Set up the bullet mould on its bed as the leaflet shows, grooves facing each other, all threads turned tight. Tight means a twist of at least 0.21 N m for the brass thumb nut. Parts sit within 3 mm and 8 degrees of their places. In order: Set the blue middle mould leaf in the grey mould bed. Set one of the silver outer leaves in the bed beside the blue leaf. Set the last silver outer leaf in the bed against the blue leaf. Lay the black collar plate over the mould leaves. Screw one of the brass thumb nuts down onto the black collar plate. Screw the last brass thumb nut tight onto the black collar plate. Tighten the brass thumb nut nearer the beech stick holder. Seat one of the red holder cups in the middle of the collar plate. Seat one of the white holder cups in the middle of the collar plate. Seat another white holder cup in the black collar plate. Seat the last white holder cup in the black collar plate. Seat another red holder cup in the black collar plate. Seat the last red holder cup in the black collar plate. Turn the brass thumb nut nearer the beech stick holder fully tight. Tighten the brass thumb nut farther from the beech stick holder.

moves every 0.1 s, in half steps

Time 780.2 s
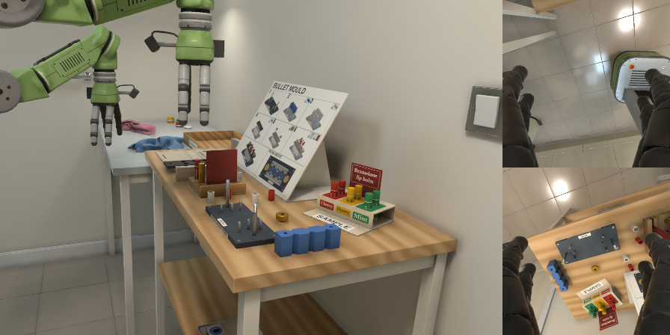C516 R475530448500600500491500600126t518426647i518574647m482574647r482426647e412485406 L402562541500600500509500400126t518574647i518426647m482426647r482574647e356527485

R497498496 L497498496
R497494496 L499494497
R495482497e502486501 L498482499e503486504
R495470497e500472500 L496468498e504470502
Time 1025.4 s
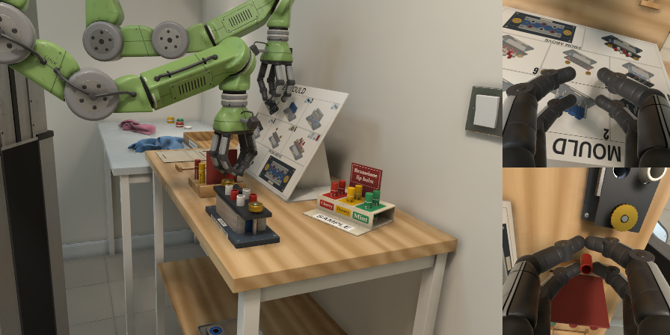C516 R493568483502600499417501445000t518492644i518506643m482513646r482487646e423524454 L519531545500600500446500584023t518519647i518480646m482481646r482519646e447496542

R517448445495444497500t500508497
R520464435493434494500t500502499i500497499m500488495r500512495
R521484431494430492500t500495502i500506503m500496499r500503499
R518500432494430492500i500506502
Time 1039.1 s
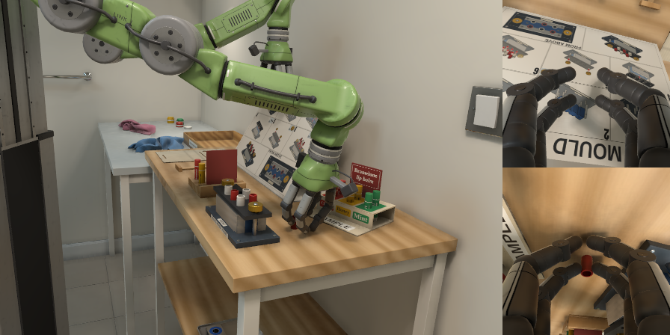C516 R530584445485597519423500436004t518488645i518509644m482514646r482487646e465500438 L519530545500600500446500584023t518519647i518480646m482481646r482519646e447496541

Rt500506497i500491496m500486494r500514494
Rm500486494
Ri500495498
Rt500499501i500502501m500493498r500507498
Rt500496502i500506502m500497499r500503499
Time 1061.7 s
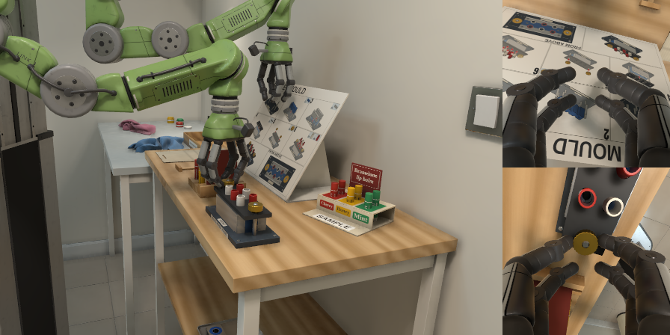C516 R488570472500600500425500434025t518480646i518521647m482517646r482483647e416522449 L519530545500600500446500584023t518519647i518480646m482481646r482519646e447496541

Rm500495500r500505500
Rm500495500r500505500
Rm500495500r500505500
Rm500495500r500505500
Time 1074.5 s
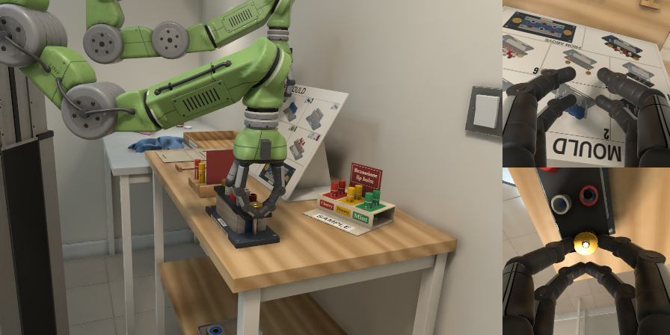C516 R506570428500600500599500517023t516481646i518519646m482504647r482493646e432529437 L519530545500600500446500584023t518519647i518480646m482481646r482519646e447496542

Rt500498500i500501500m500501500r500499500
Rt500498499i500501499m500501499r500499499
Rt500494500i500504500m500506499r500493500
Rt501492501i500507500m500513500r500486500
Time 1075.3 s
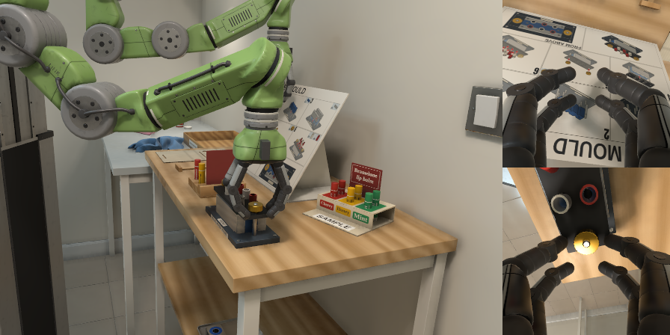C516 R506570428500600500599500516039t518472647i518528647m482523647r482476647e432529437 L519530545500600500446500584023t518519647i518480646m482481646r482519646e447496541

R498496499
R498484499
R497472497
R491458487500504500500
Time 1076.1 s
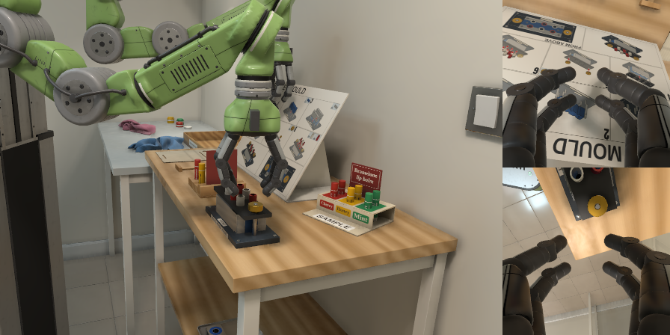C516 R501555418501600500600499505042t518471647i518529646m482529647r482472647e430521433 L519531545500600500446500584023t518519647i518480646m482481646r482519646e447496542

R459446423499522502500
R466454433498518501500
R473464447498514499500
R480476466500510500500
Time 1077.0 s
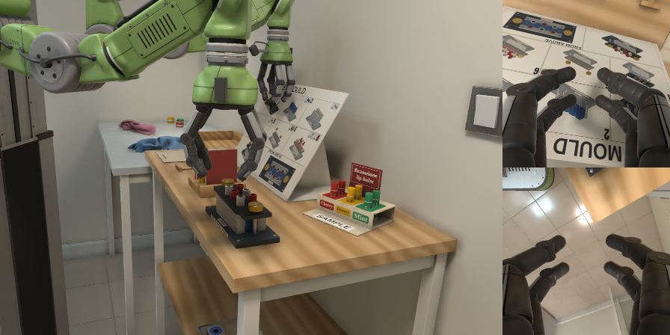C516 R491544400500600500599500488044t518470647i518530646m482530647r482470647e425509428 L519530545500600500446500584023t518519647i518480646m482481646r482519646e447496542

Re500492500
hold
hold
hold
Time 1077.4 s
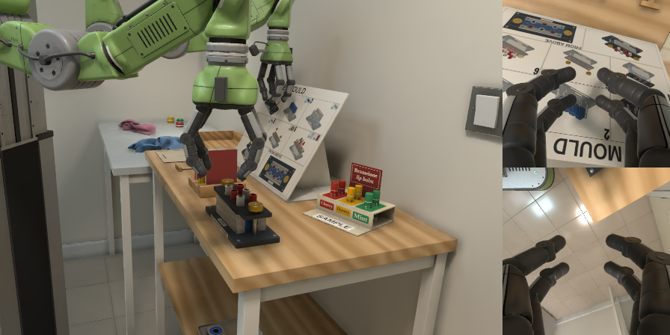C516 R491544401500600500599500488044t518470647i518530646m482530647r482470647e425508428 L519531545500600500446500584023t518519647i518480646m482481646r482519646e447496542

hold
hold
hold
hold
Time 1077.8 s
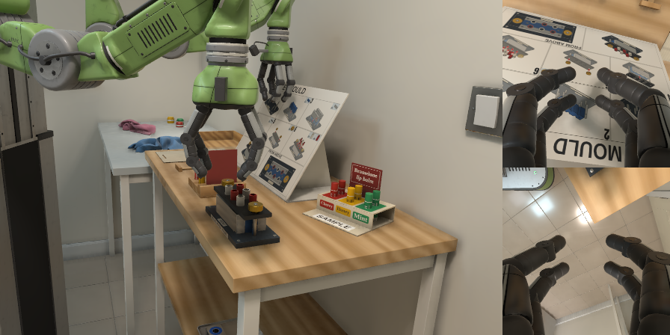C516 R491544401500600500599500488044t518470647i518530646m482530647r482470647e425508428 L519530545500600500446500584023t518519647i518480646m482481646r482519646e447496542

hold
hold
hold
hold
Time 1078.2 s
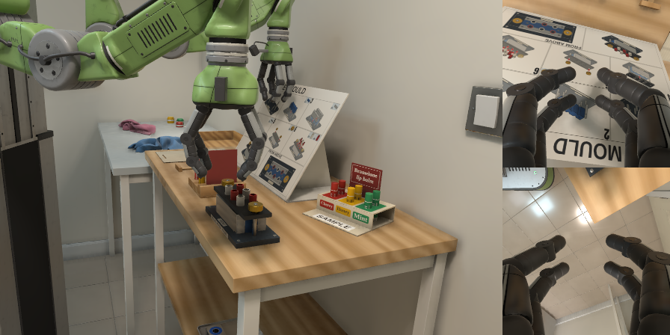C516 R491544401500600500599500488044t518470647i518530646m482530647r482470647e425508428 L519530545500600500446500584023t518519647i518480646m482481646r482519646e447496542

done
